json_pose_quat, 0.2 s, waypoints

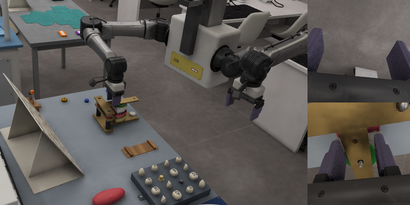R 456 -81 123, 0 1 -100, -22 -98 -1, 43. L 333 474 346, 0 0 -100, 0 -100 0, 94. Base. Camera 1303 960 948, -62 -58 -52, -73 67 13
{"right": {"position": [0.456, -0.081, 0.123], "rotation": [0.003, -0.994, 0.108, 0.001], "gripper": 0.043}, "left": {"position": [0.333, 0.474, 0.346], "rotation": [0.001, 1.000, 0.001, -0.002], "gripper": 0.094}, "base": [0.000, 0.000, 0.000]}

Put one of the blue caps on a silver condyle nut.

{"right": {"position": [0.455, -0.204, 0.136], "rotation": [0.000, -0.994, 0.108, -0.003], "gripper": 0.042}, "base": [0.000, 0.001, 0.000]}
